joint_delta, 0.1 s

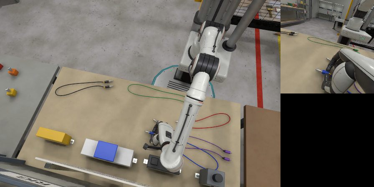R joints 1 62 60 -59 119 150, 632 -125 826, 1 -37 -93, -100 -1 -1, 0, tips 24 50 154, 26 79 156, 9 63 92, -14 58 83, -30 58 74. Torso joints 522. Base. Camera 877 -101 1875, -40 -16 -90, -35 94 -1

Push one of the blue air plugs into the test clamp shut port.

R495465527481500472500t503518492i504483491m500501497r499502498l500501498 B500500500
